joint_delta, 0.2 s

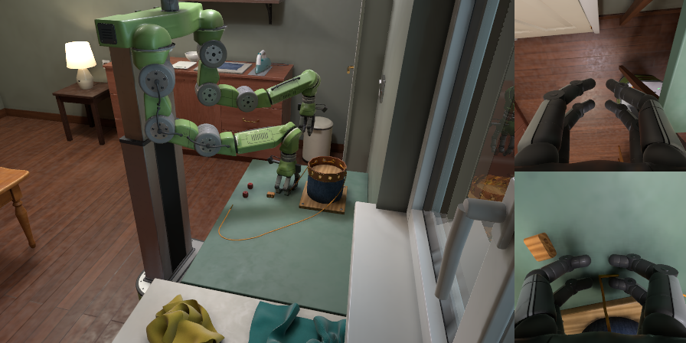R joints -31 -4 58 42 39 -118 -10, 469 40 798, 0 0 -100, 16 99 0, 22, tips 18 -19 131, 18 19 130, -18 19 130, -18 -19 131. L joints 35 -9 71 46 53 -139 108, 442 453 891, 0 0 -100, 0 -100 0, 14, tips 19 15 146, 18 -15 147, -18 -16 146, -18 16 147. Torso joints 706. Base. Camera 818 -1249 1638, -30 82 -49, 94 35 0

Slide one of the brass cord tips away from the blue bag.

R496494506499499501529501t500500500i500500500m500500501r500500500 L500500500500500500500501t500500500i500500500m500500500r500500500 B500500500
